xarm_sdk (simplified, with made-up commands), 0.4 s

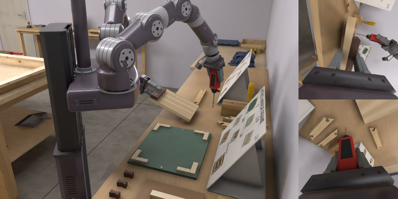R 568 161 228, 34 22 -91, -54 84 0, 46. L 293 295 117, 79 -51 -34, 29 -19 94, 38. Base. Camera 35 -1045 659, 14 91 -39, 99 -16 0
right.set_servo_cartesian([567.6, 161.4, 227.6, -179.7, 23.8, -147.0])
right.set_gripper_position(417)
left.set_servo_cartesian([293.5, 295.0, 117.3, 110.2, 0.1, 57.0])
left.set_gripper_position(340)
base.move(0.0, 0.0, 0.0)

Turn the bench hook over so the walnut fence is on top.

right.set_servo_cartesian([568.1, 161.0, 228.3, -179.8, 23.8, -147.0])
right.set_gripper_position(325)
left.set_servo_cartesian([278.4, 300.8, 41.5, 90.3, -0.4, 57.7])
left.set_gripper_position(4)
base.move(0.0, 0.1, 0.0)
